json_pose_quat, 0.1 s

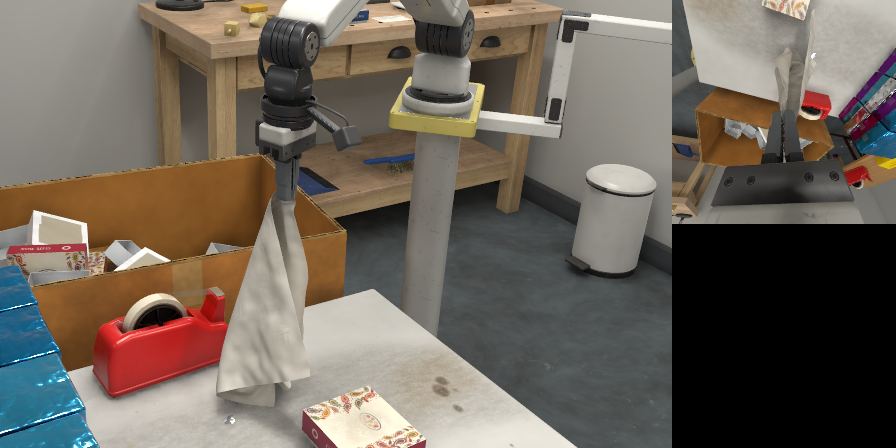R 694 -133 1068, 0 0 -100, 93 -37 0, 2. Camera 1634 124 1497, -88 -18 -44, -22 97 5
{"arm": {"position": [0.694, -0.133, 1.068], "rotation": [0.001, 0.826, 0.563, 0.001], "gripper": 0.002}}

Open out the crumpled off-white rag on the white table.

{"arm": {"position": [0.724, -0.131, 1.118], "rotation": [0.033, 0.783, 0.621, 0.028], "gripper": 0.000}}
